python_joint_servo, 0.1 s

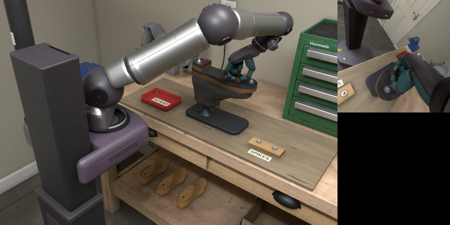R joints 51 59 55 62 -15 101 -125, 523 -167 217, 0 0 -100, -51 86 0, 3, tips 18 33 106, 19 59 108, 7 43 66, -10 41 58, -21 40 53. Torso joints 774. Base. Camera -453 -669 727, 66 55 -51, 65 -76 1
arm.servo_j([0.892, 1.027, 0.956, 1.074, -0.261, 1.756, -2.181])
arm.gripper.move(0.003)
arm.move_thumb(0.018, 0.033, 0.106)
arm.move_index(0.019, 0.059, 0.108)
arm.move_middle(0.007, 0.043, 0.066)
arm.move_ring(-0.010, 0.041, 0.058)
arm.move_little(-0.021, 0.040, 0.053)
torso.move(0.774)
base.move(0.000, 0.000, 0.000)

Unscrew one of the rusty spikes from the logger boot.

arm.servo_j([0.756, 1.065, 0.967, 1.002, -0.515, 1.988, -2.625])
arm.gripper.move(0.000)
arm.move_thumb(0.019, 0.041, 0.102)
arm.move_index(0.020, 0.050, 0.103)
arm.move_middle(0.007, 0.043, 0.064)
arm.move_ring(-0.010, 0.041, 0.057)
arm.move_little(-0.021, 0.041, 0.051)
